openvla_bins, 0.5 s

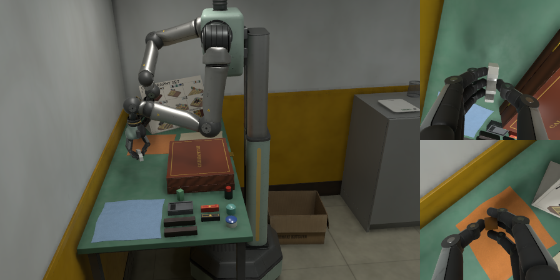R -385 -85 1933, -40 69 60, 51 -38 77, 17, tips 0 -16 144, 23 4 146, 0 18 147, -23 0 144. L -328 62 1622, 4 90 43, 90 -22 38, 13, tips 0 18 145, 23 -12 147, 0 -13 146, -23 -14 147. Base. Camera 858, -4 -90 -42

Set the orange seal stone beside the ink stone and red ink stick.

128 128 128 128 128 128 4 128 128 128 128 128 128 128 128 128 128 128 128 172 161 54 126 76 104 0 128 128 128 128 128 128 128 128 128 128 128 128 128 128 128
